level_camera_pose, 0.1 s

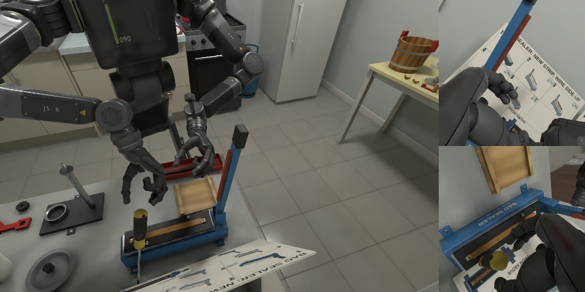R -207 478 323, -20 69 -69, 76 56 34, 50, tips 15 14 124, 24 79 125, 7 80 125, -10 40 66, -22 39 60. L -93 440 395, -50 17 -85, -86 0 51, 48, tips 15 -15 124, 23 -78 125, 6 -79 125, -10 -40 66, -21 -39 60. Base. Camera 659, -1 68 74, 100 1 0
R448619331480569431576556534050t500500500i500500500m500500500r500500500l500500500 L477610349450517415414500551048t500500500i500500500m500500500r500500500l500500500 B500500500

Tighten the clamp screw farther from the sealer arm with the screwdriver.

R448620330480569431576556534051r500500499 L476611349r500500499
